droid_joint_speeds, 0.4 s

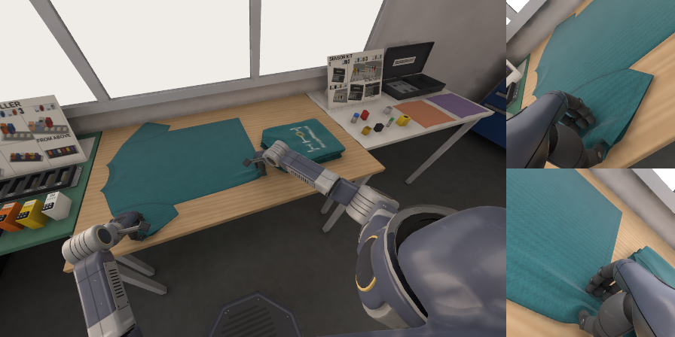R joints 45 52 -81 73 32 -53 33, 611 -229 815, 0 0 -100, 100 0 0, 28, tips 16 31 122, 21 73 124, 4 75 124, -12 74 122, -28 76 109. L joints 11 6 4 101 9 -70 -15, 478 268 815, 1 0 -100, -100 0 -1, 32, tips 16 -28 123, 21 -74 125, 4 -75 124, -12 -74 122, -28 -76 109. Torso joints 597. Base. Camera 107 -25 1455, 62 -21 -76, -32 -95 0

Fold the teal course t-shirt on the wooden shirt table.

[0.00, 0.00, 0.00, 0.00, 0.00, 0.00, 0.00, 0.77, -0.002, -0.011, 0.005, 0.000, -0.004, -0.001, 0.000, -0.007, 0.001, 0.000, -0.015, 0.000, 0.002, -0.014, 0.000, 0.00, 0.00, 0.00, 0.00, 0.00, 0.00, 0.00, 0.78, -0.002, 0.003, 0.001, 0.000, 0.008, -0.001, 0.000, 0.009, -0.001, 0.000, 0.017, 0.000, 0.000, 0.015, 0.000, 0.000, 0.000, 0.000, 0.000]
